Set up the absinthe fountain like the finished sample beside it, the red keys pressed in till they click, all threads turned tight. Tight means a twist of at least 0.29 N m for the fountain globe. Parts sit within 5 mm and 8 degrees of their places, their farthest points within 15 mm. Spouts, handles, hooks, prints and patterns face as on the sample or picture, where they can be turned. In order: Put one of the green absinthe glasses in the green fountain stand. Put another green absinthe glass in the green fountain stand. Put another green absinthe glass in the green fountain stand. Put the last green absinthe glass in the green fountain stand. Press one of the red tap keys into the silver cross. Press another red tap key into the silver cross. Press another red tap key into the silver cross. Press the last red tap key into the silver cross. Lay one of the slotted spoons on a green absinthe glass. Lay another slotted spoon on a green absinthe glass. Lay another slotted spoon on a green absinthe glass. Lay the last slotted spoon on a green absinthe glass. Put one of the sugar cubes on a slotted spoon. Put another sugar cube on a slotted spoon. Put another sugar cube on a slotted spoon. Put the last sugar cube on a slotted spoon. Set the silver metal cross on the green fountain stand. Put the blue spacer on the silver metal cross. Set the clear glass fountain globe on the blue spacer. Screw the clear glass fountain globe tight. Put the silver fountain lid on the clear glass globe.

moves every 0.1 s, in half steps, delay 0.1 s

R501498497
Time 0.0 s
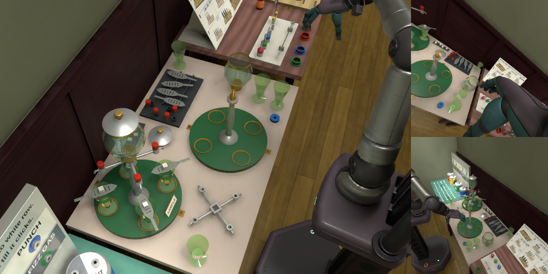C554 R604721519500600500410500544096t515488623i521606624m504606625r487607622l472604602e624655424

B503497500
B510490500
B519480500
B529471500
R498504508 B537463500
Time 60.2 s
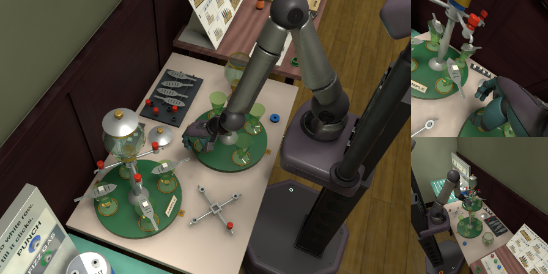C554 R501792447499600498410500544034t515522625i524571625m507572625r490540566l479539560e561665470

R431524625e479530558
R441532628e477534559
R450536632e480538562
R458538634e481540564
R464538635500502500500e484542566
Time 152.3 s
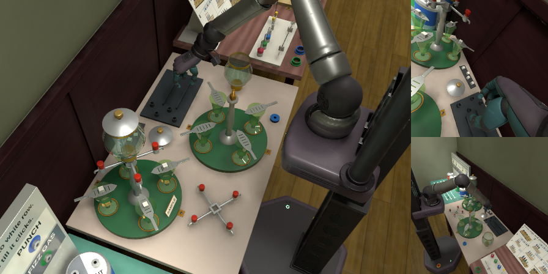C554 R487781511500600499405500470021t515521625i515572625m506543574r490540566l478539559e564662501

R390586474502530499500t500502500i500498500m499500500r500500501l501500500
R392586473502534499500t501508499i501495499m500500499r500500499l501500499
R392586473501538502500t500501500i500501500m500500501r500500501l500500501
R392588473501542502500i500503500
R393590472501544502500i499504501
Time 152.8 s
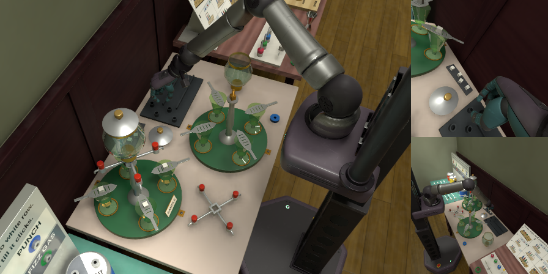C554 R465798506501600500401501490011t516527624i516565624m506543573r490540565l479539559e545678497

R398594472501546502500
R403594473501546502500
R420590477503540501500
R439578481503532501500
R462552488
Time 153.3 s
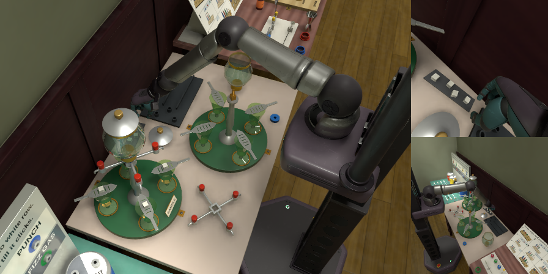C554 R445817501501600499402501520015t515525624i515569625m506543574r490540566l479539560e525697480

hold
R493508500501504502500
R500502500
hold
hold
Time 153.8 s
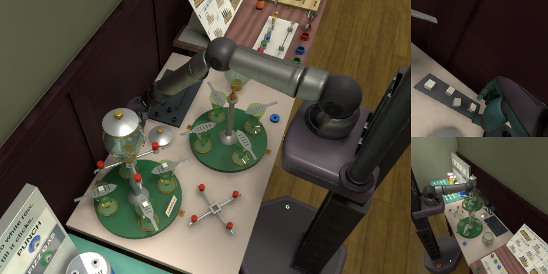C554 R440824499501600500404501528015t515525624i515569625m506543574r490540566l479539560e520705471

hold
hold
R504498502
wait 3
R504498500
hold
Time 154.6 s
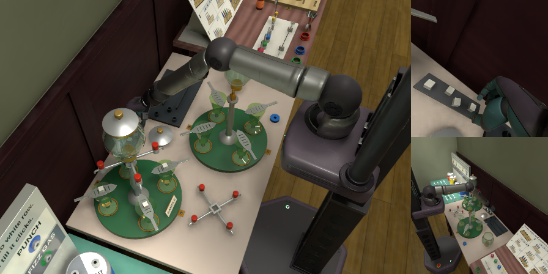C554 R440824500501600500404500528015t515525624i515569625m506543574r490540566l479539560e520705471

hold
hold
R503508501500502500500t500504500i500495500
R501518502
R501528502t500504500i500495500
R500530500t500503500i500495500
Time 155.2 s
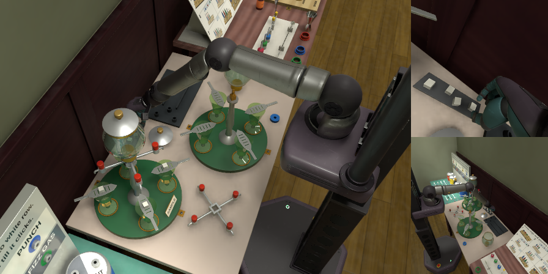C554 R440825500501600500404501529011t515528624i515565626m506543574r490540566l479539560e520706471

R504524500t500503500i501495500
R502512499499500503500t500503500i501495500
Rt500503500i501494500
R503500501t500501500i500497499
Rt500505499i500494498m500500498r500500498l500500498
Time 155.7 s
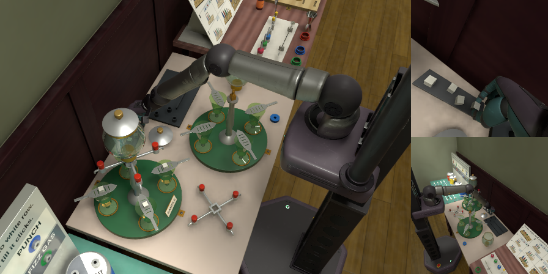C554 R440829500500600500404500529005t515531624i516560626m506543574r490540566l479539560e520711471

Rt501507498i501494497m500500497r500500497l501500497
Rt500509498i501493498m500500497
Rm500500497r500500497l501501497
R504494500500502500500m500500497r500500497
R509474499500504500500t501507498m500500497l500500498
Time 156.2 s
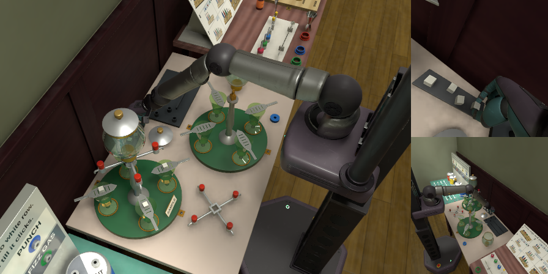C554 R440830500500600500404500529004t515532624i516559626m506544571r490540563l479539557e521711472

R520448497500510500500i501492498m500500497r500500497l500500498
R547424492500522500500
R575410484500532500500m500500497r500501498l500501498e535374549
R601408473500542500500e552368557
R616410463499546498500e557376550
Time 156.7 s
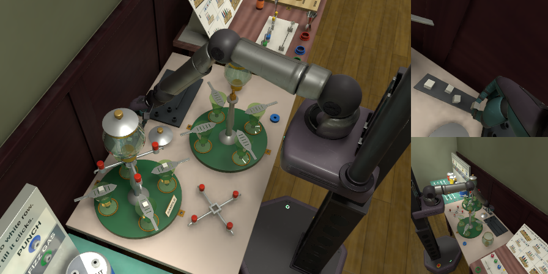C554 R443822499500600500407500536004t515532624i516558626m506544567r490540559l479540554e523698476

R624416456499548498500m500501499r500501499l500501499
R629424453499550498500
R632430451499548498500
R635436452499546498500
R636440453501544497500e537424498
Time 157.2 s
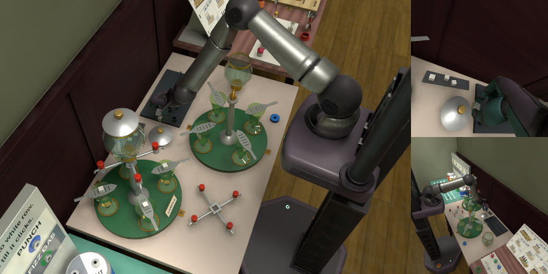C554 R465806492499600500422500563005t515532624i516558626m507545565r490542558l478541552e533675484

R638444452501542497500
R638448452501542497500
R637456451500540500500
R622476457500536500500
R603494465500530500500
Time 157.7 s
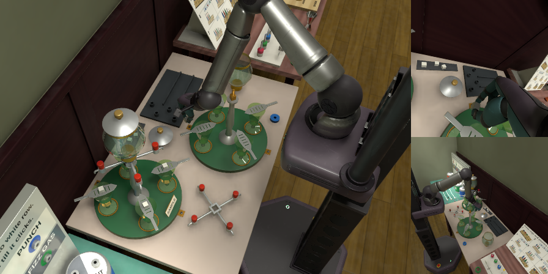C554 R494793482500600500446500584005t515532624i516558626m507545565r490542558l478542552e540662483

R568504477499520498500
R538506488
hold
hold
hold
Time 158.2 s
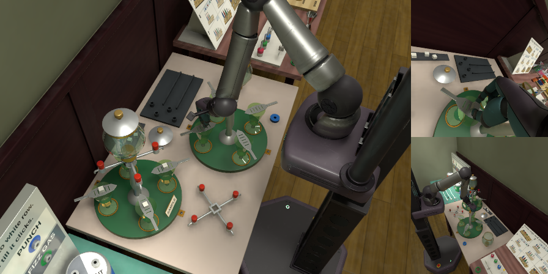C554 R507793477500600500457500590005t515532624i516558626m507545565r490542558l478542552e541660483

hold
hold
R502498499
hold
R501500497
Re500506504
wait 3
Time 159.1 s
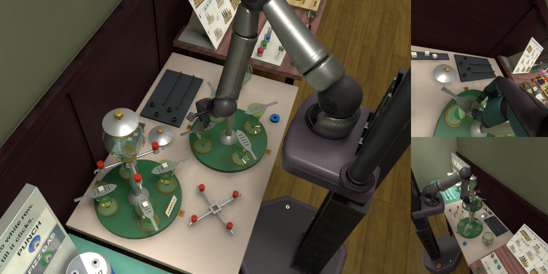C554 R507793477500600500457500590005t515532624i516558626m507545565r490542558l478542552e541661483

R503504501500502500500
R506512501500504500500
R506516501
R503516501
hold
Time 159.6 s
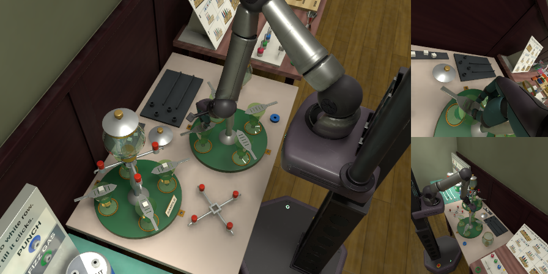C554 R507794477500600500459500591005t515532624i516558626m507545565r490542558l478542552e540662483

hold
hold
hold
Rt500506498i501495498
Rt500502500i500498500
Rt500499500i500501500
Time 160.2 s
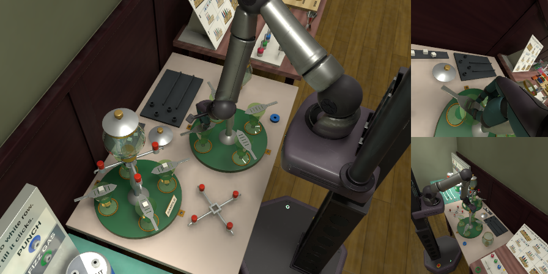C554 R507796477500600500459500591005t515532624i516558626m507545565r490542558l478542552e540664484

Rt500497500i499503500
Rt500495500i499505500
Rt500492500i499510499m500500502r500500502l500499502
Rt500496500i500508499m500499507l501497503
Rt500499500i500504500r500499506l500499503
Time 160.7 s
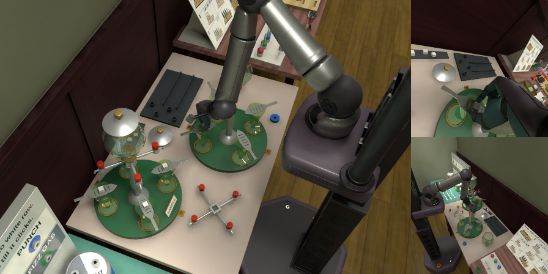C554 R507796477500600500459500591013t515526624i515564626m507545565r490542558l478541552e540664484

R502494499i500501500m500501504
R497472499500498500500m500500502r500499505l500500502
R485448498500494500500m500500502
R446446500501486502500m500499503l500500502
R407460501501478502500l500500502e501474478
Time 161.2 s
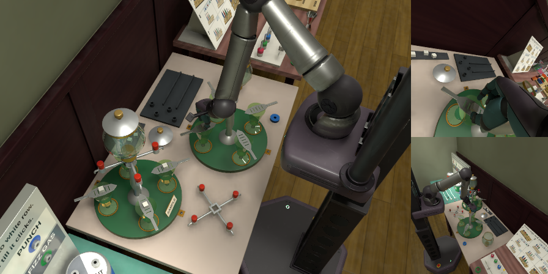C554 R506793477500600500458500591016t515525624i515569625m507544572r490540565l478539556e541661483

R375482507500472500500e485502483
R361498511500468500500e477518489
R359510515500466500500l501500501e467538492
R359520515501464502500
R361530515501460502500
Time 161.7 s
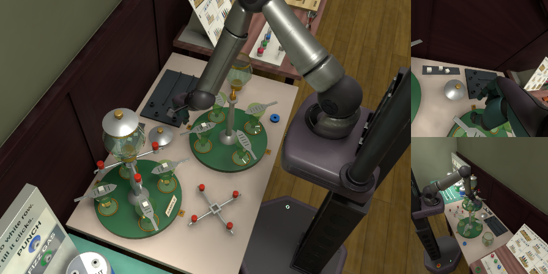C554 R487789478501600500445500583016t515525624i515569625m507543574r490540566l478539558e539660479

R364540516499458503500
R368552516499454503500
R375564514501452502500
R383578512501452502500e454608493
R393586510501452502500e453614485
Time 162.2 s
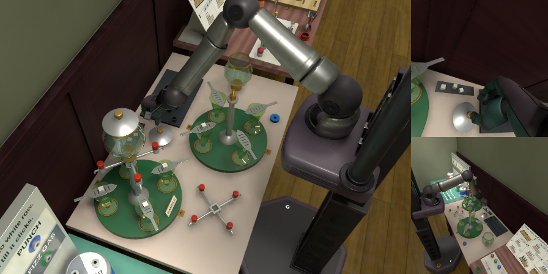C554 R457797481500600500422500563016t515525624i515569625m507543574r490540566l479539559e530673477

R408590507501454502500e457616480
R422590506500458500500e457612465
R434588503499462503500e468614471
R447586502499468503500
R462572503500476504500
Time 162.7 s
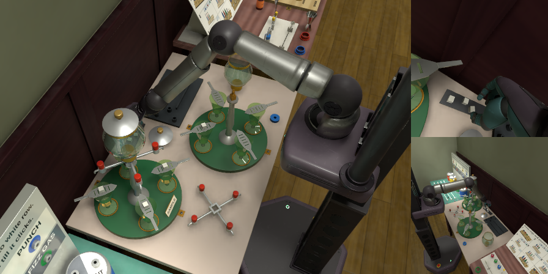C554 R440813482501600500408501539016t515525624i515569625m507543574r490540566l479539559e521694473

R480548505
hold
hold
hold
hold
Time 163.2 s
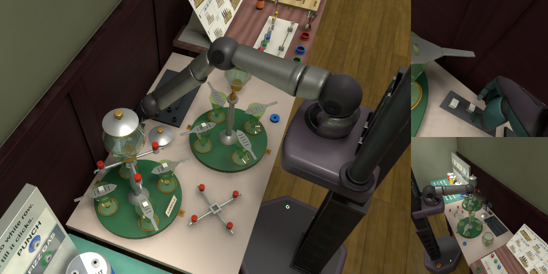C554 R433824483500600500404500527016t515525624i515569625m507543574r490540566l479539559e522708475

R503500498
R503504498t500505500i500495500
R505514497500498500500
R505524497t500505500i500495500
R505532497t500505500i500495500
R504530500t500504500i501495500
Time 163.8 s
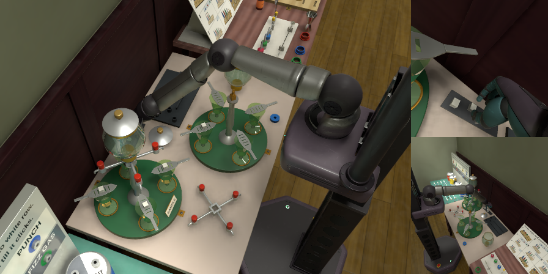C554 R433826483500600500403500526009t515530624i515564625m507543574r490540566l479539559e522710475

Rt500505500i501495500
R504508500500500500500t500501500i500499500
Rt500505498i500495498m500500499r500500499
Rt501507497i501493497m500500497r500500497l500500497
hold
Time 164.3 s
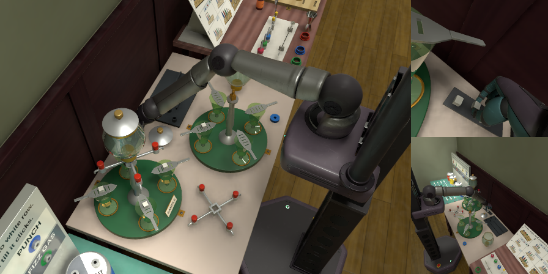C554 R434830483500600500403500526005t515533625i516561626m507543574r490540566l479539559e523714475

Rt500508498i501493498m500500497r500500497
Rm500500497r500500497l500500498
Rm500500497l500501498
R506488501500498500500t501507498m500500497r499500497l500501498
R513466502500496500500
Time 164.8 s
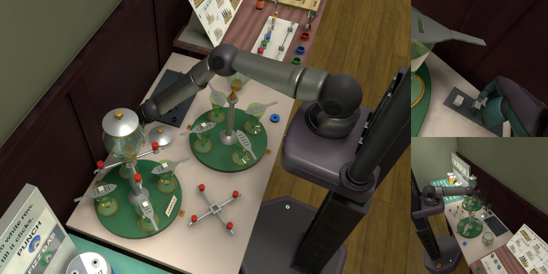C554 R434830482500600500403500526003t515534624i516560625m507544569r491540561l479540555e523714475

R522450505500494500500m500500497r500501498l500501498
R534444509500490500500
R548454513500490500500
R554460516500488500500m500501498r500501499
R562462516500488500500e538450554
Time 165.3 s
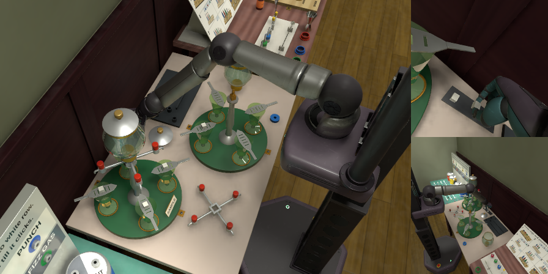C554 R437822484500600500402500521003t515534624i516560625m507544566r490541558l478541553e523704477

R581454525500484500500e575454595
R603446533498480501500e600452612
R617438545498476501500e610442606
R622436549500476500500
R624438552500476500500
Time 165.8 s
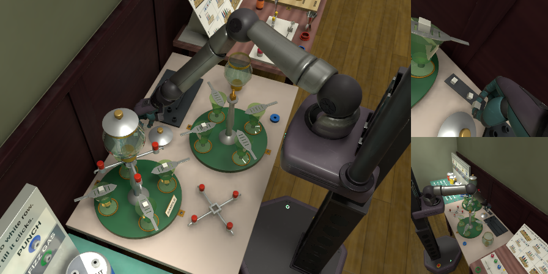C554 R450815488500600500401500512004t515534624i516560625m507545564r490542558l478541552e537694494

R625440554500476500500
R626442556500476500500
R626442556499474498500
R629446552499474498500
R630450551499472498500
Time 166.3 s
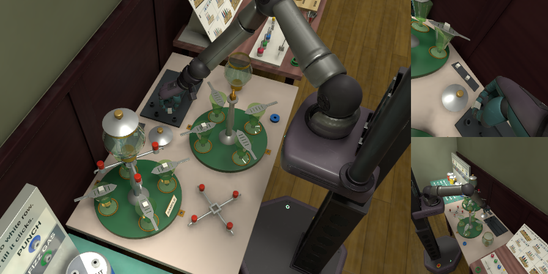C554 R476802500499600500400499494004t515534624i516560625m507545564r490542558l478541552e558680505

R634454546499470498500
R637458542499468498500
R639466539499466498500e571448501
R636474533500466500500e567460501
R621492528500468500500e555480506
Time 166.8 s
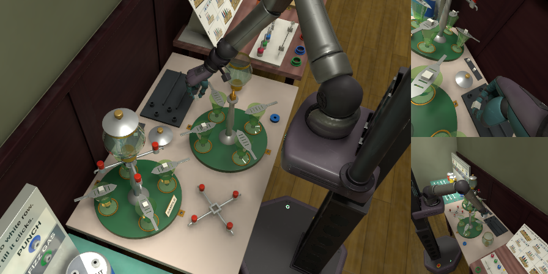C554 R502793510500600500403500474004t515534624i516560625m507545564r490542558l478541552e574667507

R598508522500472500500
R564514512499480498500
R535510504
hold
hold
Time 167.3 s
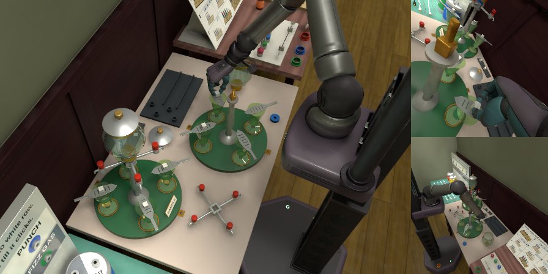C554 R520793514500600500409500458004t515534624i516560625m507545564r490542558l478541552e582665508

hold
hold
R499506498
R499512498500502500500
R499516498
R499514498
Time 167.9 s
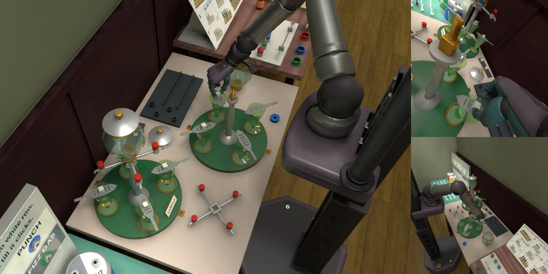C554 R520794514500600500409500458004t515534624i516560625m507545564r490542558l478541552e582666508

R502510499
hold
hold
hold
hold
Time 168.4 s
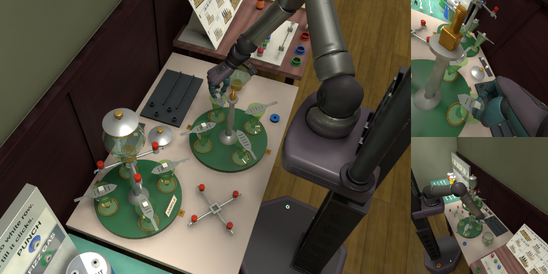C554 R520796514500600500409500458004t515534624i516560625m507545564r490542558l478541552e582667509

hold
Rt501504499i501496499
Rt500499500i500499500
Rt500498500i500502500
Rt500496500i500504500
Rt500494500i499507500m500500502r500500502l500500502
Rt500494500m500499505r500499504
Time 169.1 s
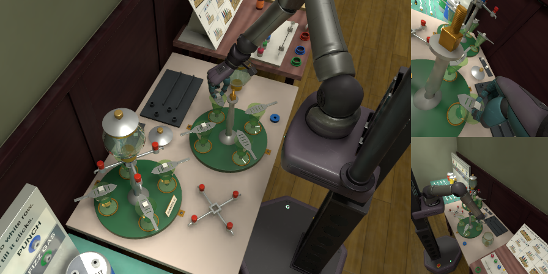C554 R520796514500600500409500458007t515531624i516562625m507545564r490542558l478541552e582667509

Rm499500504l501497503
Ri500501500m499499506r500500504l501498503
R499482498m499499505l500500503
R496454498m500499504r500500502l500500503
R476438496501504502500m500500502r499500502
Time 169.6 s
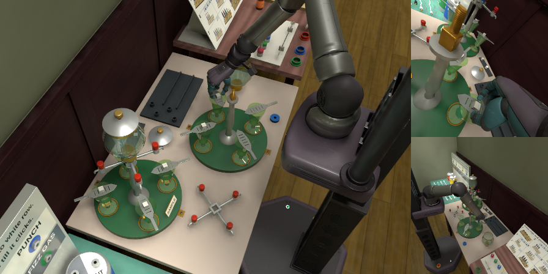C554 R520796514500600500409500458015t515525624i515569625m506543571r490541563l479539557e582667509

R443444495500510500500m500501502
R407470490500512500500r500500502l500500501
R383502486500514500500r500499501
R373528477500512500500
R372544471500512500500
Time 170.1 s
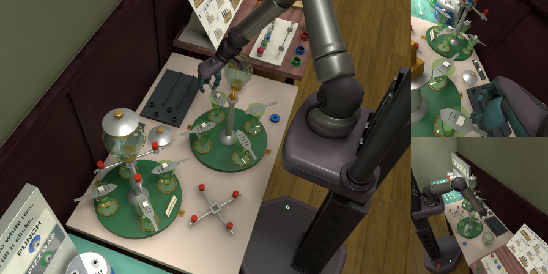C554 R509788513500600500407500463016t515525624i515568625m506544574r490541566l478539559e575662505

R373550466501512502500e404558486
R374552460501514502500e404562482
R377554456501514502500
R379556453501514502500
R381558452501514502500
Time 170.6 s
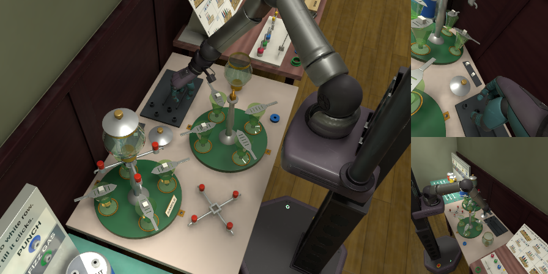C554 R483797507500600500404500471016t515525624i515568625m506544574r490540566l478539559e557673502

R381558452501514502500
R382558451501514502500
R381560449500516500500
R384562449500516500500
R387564450501516502500
